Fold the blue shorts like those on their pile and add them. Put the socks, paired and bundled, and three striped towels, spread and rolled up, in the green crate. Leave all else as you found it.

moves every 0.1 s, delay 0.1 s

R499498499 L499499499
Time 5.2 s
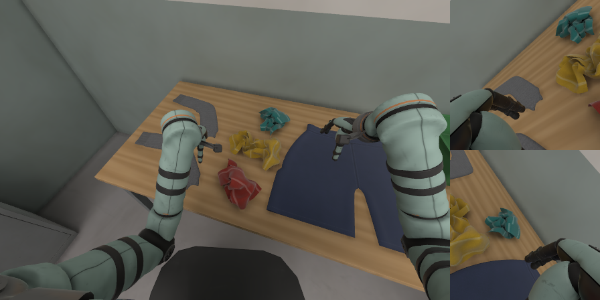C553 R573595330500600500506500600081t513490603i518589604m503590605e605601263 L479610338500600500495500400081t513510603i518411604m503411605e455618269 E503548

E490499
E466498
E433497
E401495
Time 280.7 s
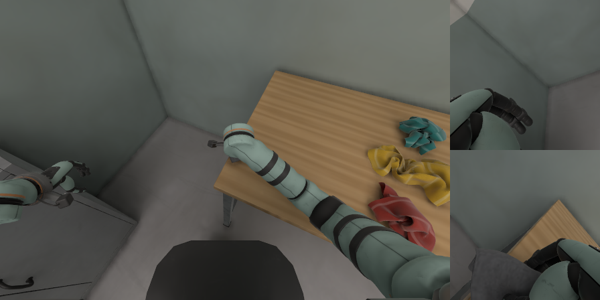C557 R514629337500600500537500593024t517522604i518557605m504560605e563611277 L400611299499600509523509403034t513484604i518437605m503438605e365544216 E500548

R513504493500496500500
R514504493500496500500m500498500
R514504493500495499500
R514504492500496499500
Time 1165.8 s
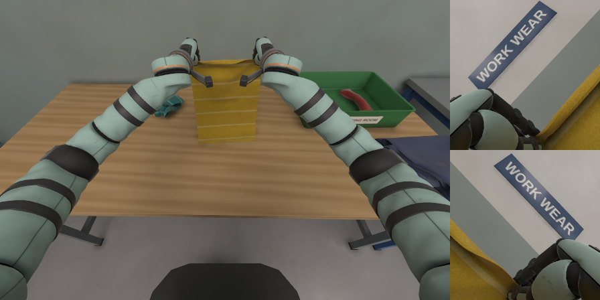C552 R524560393495568573496427568000t514532605i519543606m504545605e579577299 L476561393506568573495573432000t513470606i519458605m502459606e418575300 E500543

R500475503506500500500 L499475503507500500500
R500483501504500501500 L499483502504500500500
R500491500 L500491500502500500500
R500496499501500500500 L500496499
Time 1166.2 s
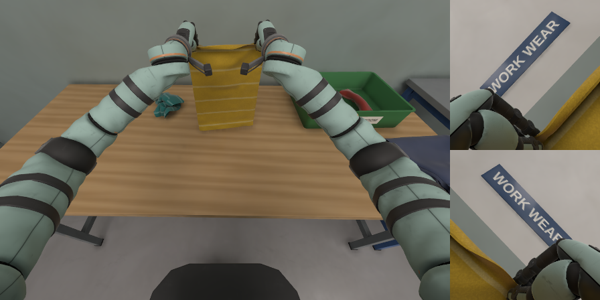C552 R524552395495562578497422562000t514532605i519543606m504545605e578574301 L475552395506562578496579438000t513470606i519458605m502459606e418571301 E500543

hold
hold
hold
hold
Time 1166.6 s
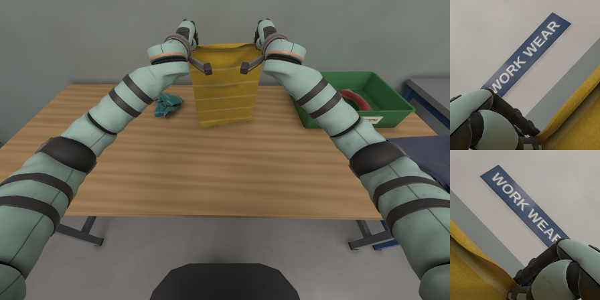C552 R524551395495562578496421562000t514532605i519543606m504545605e578573301 L475551395506562579495579439000t513470606i519458605m502459606e418571301 E500543

hold
B497500500
B486499500
B471498500
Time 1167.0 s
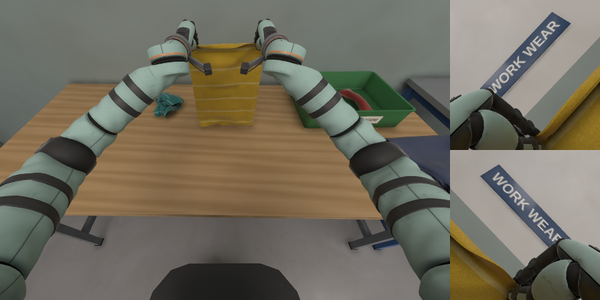C552 R524552395495562578496422562000t514532605i519543606m504545605e578573300 L475552395506562578495579438000t513470606i519458605m502459606e418571301 E500543

B460498500
B457497500
B462497500
B475499500
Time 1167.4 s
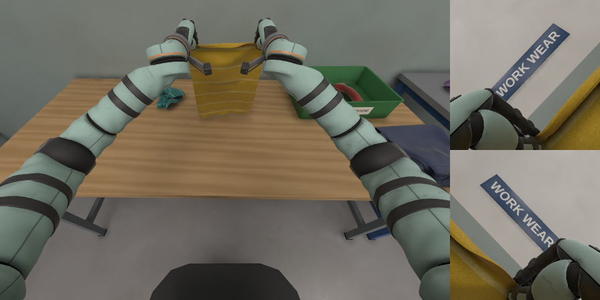C551 R524550394495561579496421561000t514532605i519543606m504545605e578574304 L475550394506561579495579439000t513470606i519458605m502459606e418571305 E500543

hold
hold
hold
hold
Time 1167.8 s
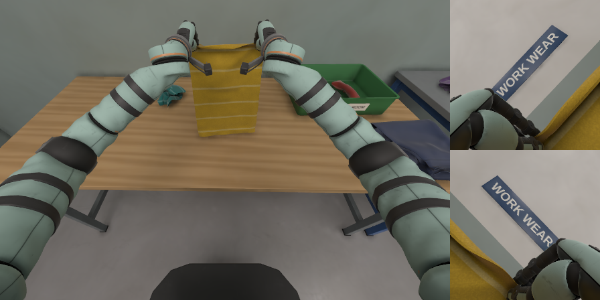C552 R524552396495562578496422562000t514532605i519543606m504545605e578573300 L475553396506562578495578438000t513470606i519458605m502459606e419570301 E500543

hold
hold
hold
R500501502
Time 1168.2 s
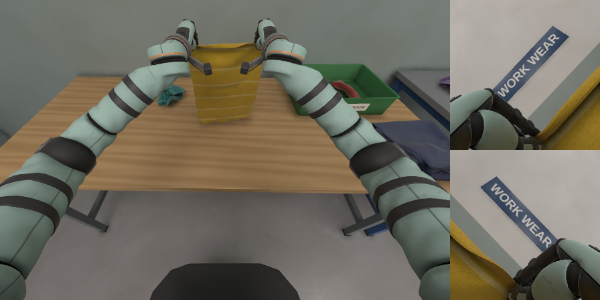C552 R524551395495562579496421561000t514532605i519543606m504545605e578574302 L475551395506561579495579439000t513470606i519458605m502459606e418571302 E500543

hold
hold
hold
hold
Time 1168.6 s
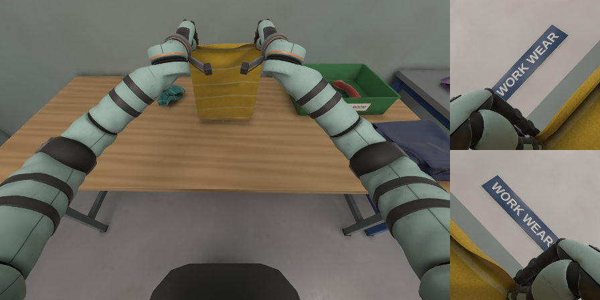C552 R524552395495562578496421562000t514532605i519543606m504545605e578573300 L475552395506562578495579438000t513470606i519458605m502459606e419571301 E500543

hold
hold
hold
hold
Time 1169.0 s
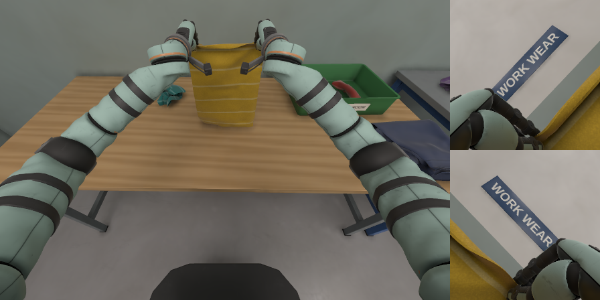C552 R524551395495562578496421562000t514532605i519543606m504545605e578573301 L475552395506562579495579439000t513470606i519458605m502459606e418571301 E500543

hold
hold
hold
hold
